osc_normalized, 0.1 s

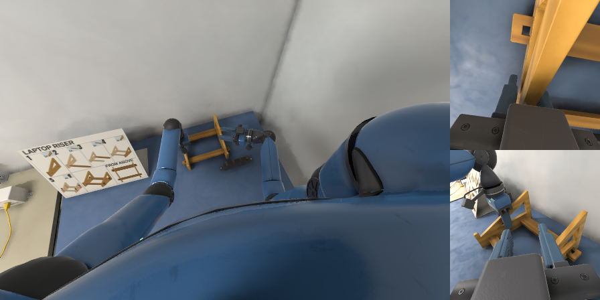R 526 -152 169, 54 82 -20, 84 -55 1, 42. L 568 70 43, 0 -1 -100, 1 -100 1, 26. Base. Camera 91 -20 851, 44 -14 -89, -31 -95 0

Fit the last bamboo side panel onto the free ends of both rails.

[0.000, 0.000, 0.000, 0.000, 0.000, 0.000, 0.10, 0.000, 0.000, 0.000, 0.000, 0.000, 0.000, 0.07, 0.000, 0.000, 0.000]
